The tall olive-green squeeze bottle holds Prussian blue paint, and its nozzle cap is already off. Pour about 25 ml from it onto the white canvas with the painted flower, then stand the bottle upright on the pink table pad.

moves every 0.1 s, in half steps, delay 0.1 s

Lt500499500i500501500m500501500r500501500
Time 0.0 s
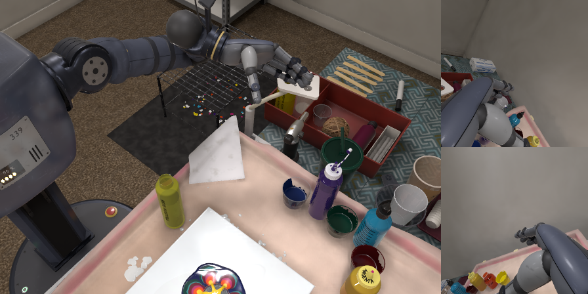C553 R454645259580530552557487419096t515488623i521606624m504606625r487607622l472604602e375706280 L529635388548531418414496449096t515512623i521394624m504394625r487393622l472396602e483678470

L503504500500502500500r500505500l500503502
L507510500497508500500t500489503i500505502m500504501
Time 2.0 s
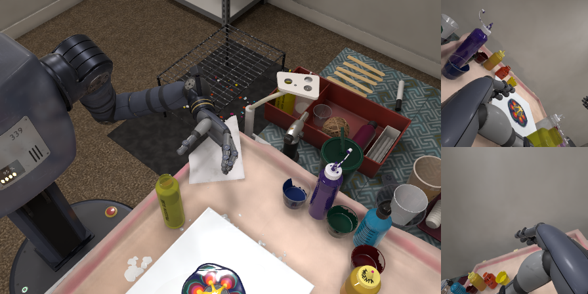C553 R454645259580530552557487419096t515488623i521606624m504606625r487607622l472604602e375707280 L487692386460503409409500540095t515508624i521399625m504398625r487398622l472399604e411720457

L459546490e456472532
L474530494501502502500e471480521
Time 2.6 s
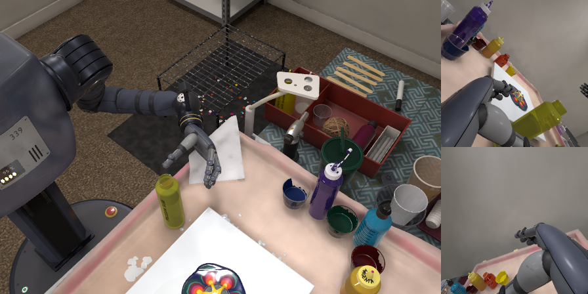C553 R454645259580530552557487419096t515488623i521606624m504606625r487607622l472604602e374707280 L480699384458503409409500542095t515508624i521399625m504398625r487398622l472399604e404715461

L499500498t500499500i500501500m500501500r500501500
L495500489t500495500i500505500m500505500r500505500l500504502e499496506
L488500479t500495500e498492511
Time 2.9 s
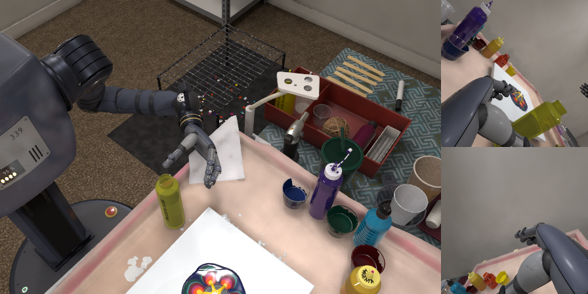C553 R454645259580530552557487419096t515488623i521606624m504606625r487607622l472604602e375707280 L480699384458503409409500542094t515508624i521399626m504399625r487398622l472399604e404716461

L477502458t500495500i500504500m500505500r500505500e497490512
L468502439t500495500i500504500m500505500r500505500l500502501e501490514
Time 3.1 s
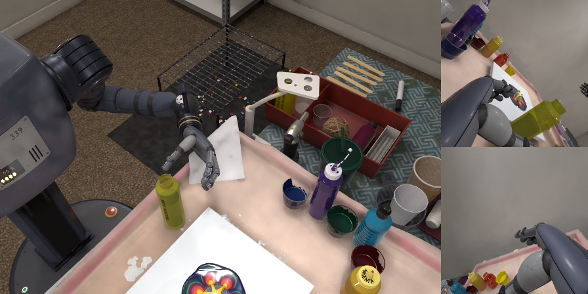C553 R454645259580530552557487419096t515488623i521606624m504606625r487607622l472604602e375707280 L478699382458503409409500542086t515504624i521403626m504402625r488402622l472402605e403715463

L464502430t500495500i500504500m500505500r500505500l501502501e506492515
L464504430t500495500i500504500m500505500r500505500l501503501e506500501
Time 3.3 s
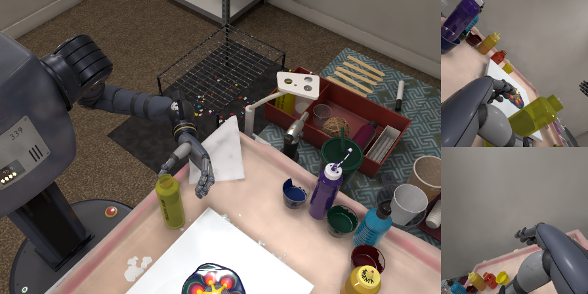C553 R454645259580530552557487419096t515488623i521606624m504606625r487607622l472604602e375707280 L475700375458503410409500543082t515501624i521405626m504405625r488404622l472403606e403714464

L469504436t500495500i500504500m500505500r500505500l500504502e501510484
L476504446t500495500i500504500m500505500r500505500l500503501
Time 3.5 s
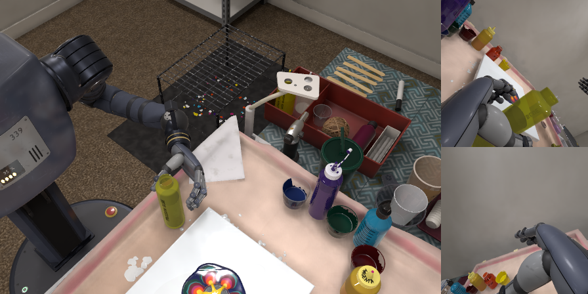C553 R454645259580530552557487419096t515488623i521606624m504606625r487607622l472604602e375707280 L471700367458503410409500543076t515498624i521408626m504408625r488408621l472404607e404714465

L482504461t500495500i500504500m500505500r500505500l500505502
L489502478t500496500i500504500m500505500r500505500l500509501
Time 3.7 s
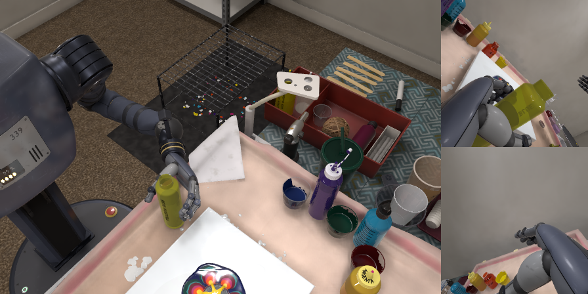C553 R454645259580530552557487419096t515488623i521606624m504606625r487607622l472604602e375707280 L468701360458503409409500542068t515494624i521411626m504412625r488412621l472407608e404716461

L496500491t500496500i500504500m500505500r500505500l500508501
Lt500496500i500504500m500505500r500505500
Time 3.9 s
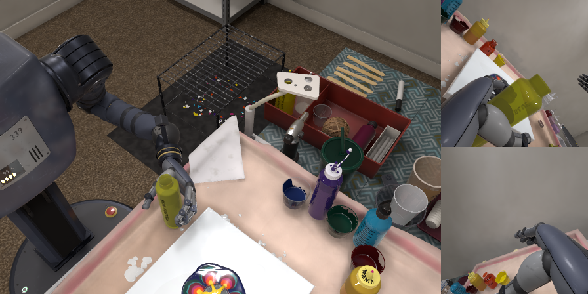C553 R454645259580530552557487419096t515488623i521606624m504606625r487607622l472604602e375707280 L467701358458503409409500542065t515493624i521412626m504414625r488414621l472411609e404716461

Lt500496500i500504500m500505500r500505500l500505500
Lt500496500i500504500m500505500r500505500l500505500
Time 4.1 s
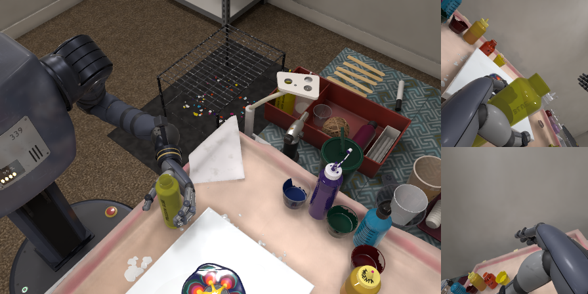C553 R454645259580530552557487419096t515488623i521606624m504606625r487607622l472604602e375707280 L467701358458503409409500542058t515490624i521416626m504418625r488418621l472416609e404716461

Lt500496500i500504500m500505500r500505500l500505500
Lt500496500i500505500m500505500r500505500l500505500
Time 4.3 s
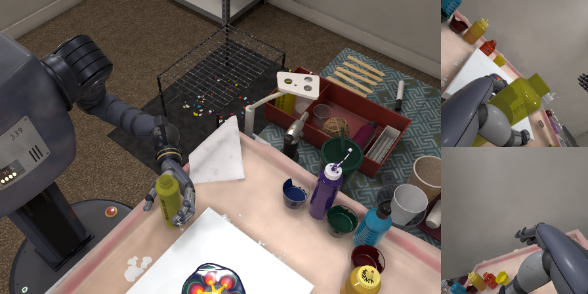C553 R454645259580530552557487419096t515488623i521606624m504606625r487607622l472604602e375707280 L467701358458503409409500542053t515488624i521418626m504421625r488421622l472420609e404716461

Lt500496500i500505500m500505500r500505500l500505500
Lt500496500i500505500m500505500r500505500l500505500
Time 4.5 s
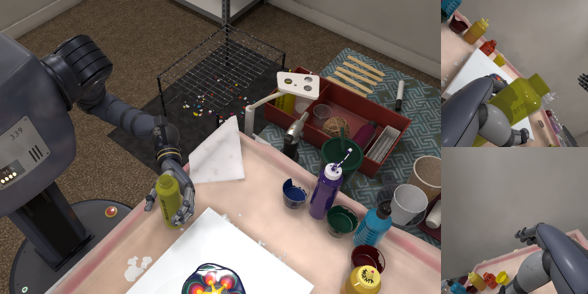C553 R454645259580530552557487419096t515488623i521606624m504606625r487607622l472604602e375707280 L467701358458503409409500542049t515486624i521420626m504423625r488423622l472422609e404716461

Lt500496500i500505500m500505500r500505500l500505500
Lt500496500i500505500m500505500r500505500l500505500
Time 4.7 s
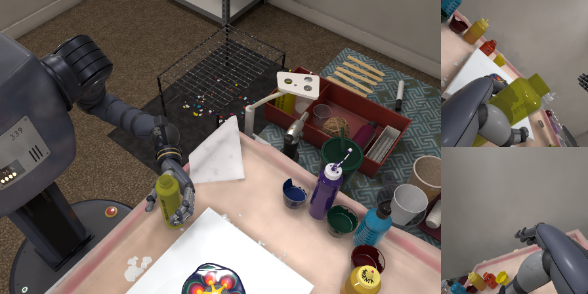C553 R454645259580530552557487419096t515488623i521606624m504606625r487607622l472604602e375707280 L467701358458503409409500542043t515483624i521424626m504427625r488427622l472426609e404716461

Lt500496500i500506500m500505500r500505500l500505500
Lt500495500i500506500m500505500r500505500l500505500
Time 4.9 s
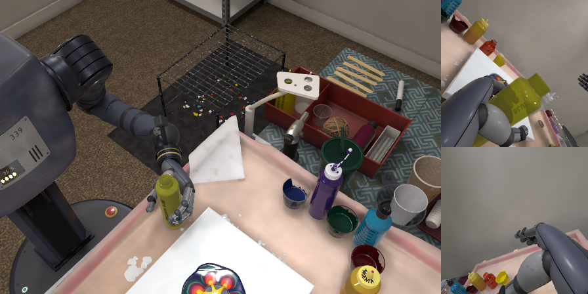C553 R454645259580530552557487419096t515488623i521606624m504606625r487607622l472604602e375707280 L467701358458503409409500542039t515481624i521426626m504429625r488429622l472428609e404716461

Lt500495500i500506500m500505500r500505500l500505500
Lt500495500i500506500m500505500r500505500l500505500
